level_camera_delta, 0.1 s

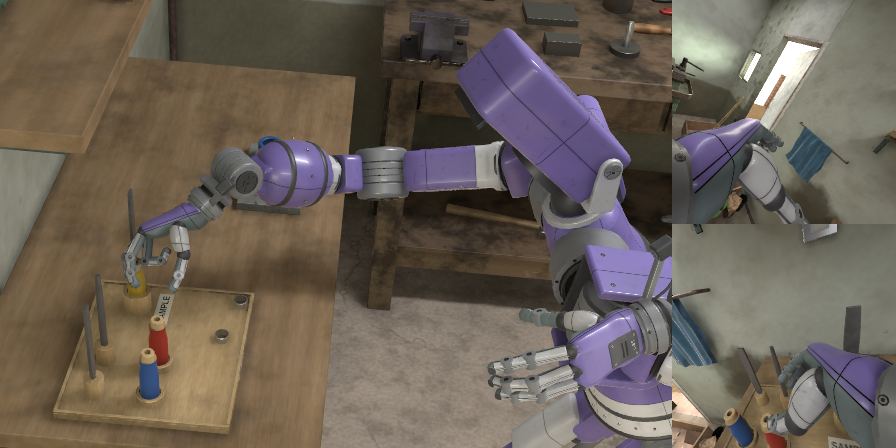R -220 1126 1268, -9 71 -70, -99 -1 12, 46, tips 15 16 125, 24 77 125, 6 78 125, -10 41 66. L 261 835 863, -85 38 37, 43 7 90, 96, tips 15 12 123, 21 -106 124, 4 -106 125, -13 -107 122. Base. Camera 1291, 4 61 79, 100 -6 0

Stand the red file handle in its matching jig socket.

R502507498500500500501t500500500i500500500m500500500r500500499 L500500500 B500500500
